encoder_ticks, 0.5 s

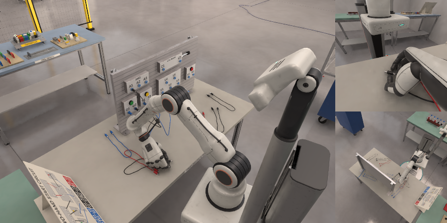R joints 11 52 91 -147 -103 79, 427 -119 -1, -40 -37 -84, -68 73 0, 10, tips 25 44 155, 25 89 157, 9 62 105, -14 57 94, -30 56 85. Torso joints 531. Base. Camera -31 654 1093, 40 -67 -63, -85 -52 1
2172,2636,3082,371,875,2949,10,25,44,155,25,89,157,9,62,105,-14,57,94,-30,56,85,531,0,0,2048

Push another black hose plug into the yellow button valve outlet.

2171,2639,3079,372,873,2952,0,25,50,154,26,80,157,9,62,106,-15,57,94,-30,56,84,531,0,0,2048
